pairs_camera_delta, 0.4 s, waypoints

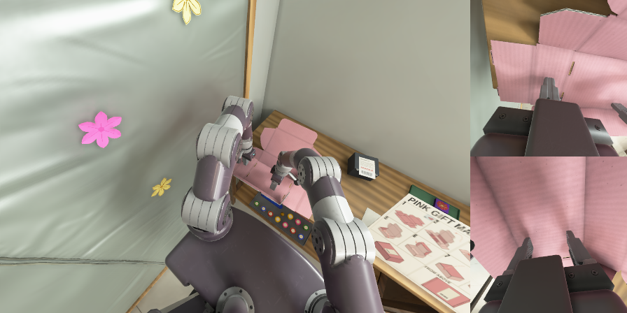R 217 135 922, 0 56 83, 59 -67 45, 70. L 61 32 984, 8 59 81, 80 44 -40, 0. Base. Head 39 56. Camera 1629, 0 -55 -83

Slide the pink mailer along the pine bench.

R: position x=-1 y=+2 z=+2 | L: position x=+0 y=+3 z=+2 rotation rx=-0.3 ry=-0.1 rz=+0.1 grip=+1 | base forward=+0 left=+0 turn_left=+0.0
